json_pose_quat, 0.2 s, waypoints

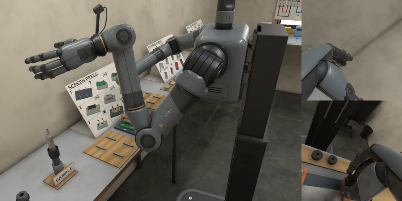R 429 -29 867, 0 0 -100, -87 50 0, 26, tips 16 26 123, 25 68 124, 6 68 124, -13 40 65. L 484 431 1347, 98 6 -17, 9 -98 16, 96, tips 17 13 122, 29 -106 123, 6 -107 125, -18 -107 121. Base. Camera -34 920 1545, 34 -81 -48, -93 -37 -3
{"right": {"position": [0.429, -0.029, 0.867], "rotation": [0.003, -0.499, 0.866, 0.001], "gripper": 0.026, "thumb": [0.016, 0.026, 0.123], "index": [0.025, 0.068, 0.124], "middle": [0.006, 0.068, 0.124], "ring": [-0.013, 0.040, 0.065]}, "left": {"position": [0.484, 0.431, 1.347], "rotation": [0.033, 0.759, 0.086, 0.644], "gripper": 0.096, "thumb": [0.017, 0.013, 0.122], "index": [0.029, -0.106, 0.123], "middle": [0.006, -0.107, 0.125], "ring": [-0.018, -0.107, 0.121]}, "base": [0.000, 0.000, 0.000]}

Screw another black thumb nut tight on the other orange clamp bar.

{"right": {"position": [0.428, -0.028, 0.868], "rotation": [-0.002, -0.695, 0.719, 0.001], "thumb": [0.017, 0.026, 0.123]}, "left": {"position": [0.483, 0.432, 1.347], "rotation": [0.033, 0.759, 0.086, 0.645]}, "base": [0.000, 0.000, 0.001]}
